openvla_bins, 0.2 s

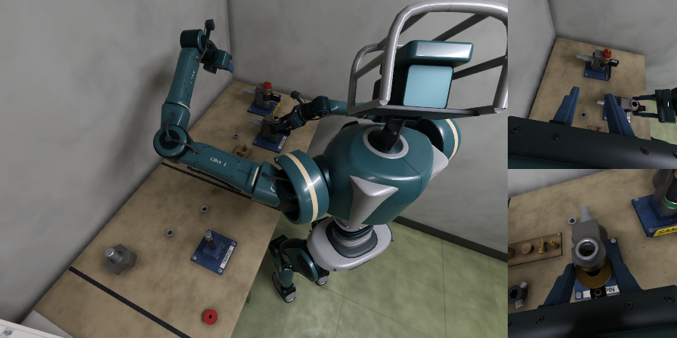R 115 -201 1027, -67 18 72, 40 -73 55, 53. L -104 -372 845, 30 -8 95, 90 36 -26, 40. Base. Camera 819, 0 -60 -80

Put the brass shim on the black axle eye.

120 125 130 128 128 128 99 128 128 128 128 128 128 92 128 128 128
